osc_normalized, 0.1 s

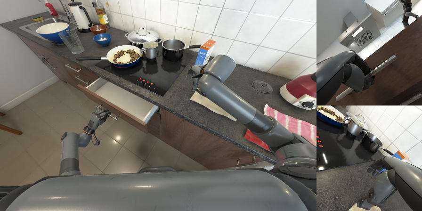R 546 -197 1000, 13 0 -99, 99 -1 13, 75, tips 17 1 123, 28 92 125, 6 93 124, -17 93 121. L 508 319 778, 79 -52 -34, -28 19 -94, 0, tips 17 -40 122, 24 -49 123, 6 -47 122, -13 -48 121. Base. Head -2 55. Camera 124 -3 1400, 57 -2 -82, -3 -100 0

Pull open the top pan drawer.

[0.000, 0.000, 0.000, 0.000, 0.000, 0.000, -0.56, 0.000, 0.000, 0.000, 0.000, 0.000, 0.000, 0.000, 0.000, 0.000, 0.000, 0.000, 0.000, -0.058, 0.045, 0.001, 0.000, 0.000, 0.000, 1.00, 0.000, 0.000, 0.000, 0.000, 0.000, 0.000, 0.000, 0.000, 0.000, 0.000, 0.000, 0.000, 0.000, 0.000, 0.000, 0.000, 0.000]
